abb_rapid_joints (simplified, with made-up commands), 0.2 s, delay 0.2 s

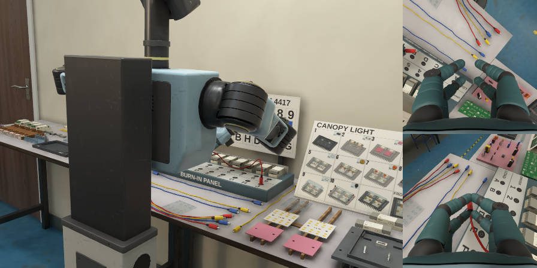R joints 65 0 -65 54 105 -75 12, 473 156 147, -34 71 -61, 88 47 5, 0, tips 19 -2 131, 19 8 132, -19 9 132, -19 -7 131. L joints 91 79 -80 110 105 -105 -22, 386 347 235, -17 -11 -98, -57 82 0, 16, tips 19 16 131, 19 -16 131, -19 -16 131, -19 16 131. Torso joints 702. Base. Camera -637 -619 504, 80 56 -22, 58 -82 3
T_ROB_R: MoveAbsJ [64.6,0.1,-65.2,54.0,104.8,-75.0,12.1], v10, fine, tool0;
T_ROB_R: g_MoveTo 0.0;
T_ROB_R: Set_thumb [18.6,-1.5,131.1];
T_ROB_R: Set_index [18.6,7.6,132.3];
T_ROB_R: Set_middle [-18.6,9.3,131.6];
T_ROB_R: Set_ring [-18.6,-7.0,131.4];
T_ROB_L: MoveAbsJ [90.7,79.0,-79.6,109.6,104.9,-105.2,-22.1], v10, fine, tool0;
T_ROB_L: g_MoveTo 15.9;
T_ROB_L: Set_thumb [18.6,16.1,131.3];
T_ROB_L: Set_index [18.6,-16.0,131.3];
T_ROB_L: Set_middle [-18.6,-16.1,131.0];
T_ROB_L: Set_ring [-18.6,16.1,131.1];
Set_torso [701.6];
Set_base [0.0,0.0,0.0];

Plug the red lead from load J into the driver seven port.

T_ROB_R: MoveAbsJ [79.2,-4.8,-72.0,44.9,95.8,-88.8,-5.3], v300, fine, tool0;
T_ROB_R: Set_thumb [18.6,23.5,113.9];
T_ROB_R: Set_index [18.6,-31.1,103.5];
T_ROB_R: Set_middle [-18.6,-27.4,104.9];
T_ROB_R: Set_ring [-18.6,29.3,104.7];
T_ROB_L: MoveAbsJ [90.8,79.0,-79.6,109.6,104.9,-105.2,-22.0], v10, fine, tool0;
T_ROB_L: g_MoveTo 16.0;
T_ROB_L: Set_thumb [18.5,16.2,131.7];
T_ROB_L: Set_index [18.6,-15.7,131.4];
T_ROB_L: Set_middle [-18.6,-16.7,131.2];
T_ROB_L: Set_ring [-18.6,16.6,130.8];
Set_base [-0.1,0.0,0.0];
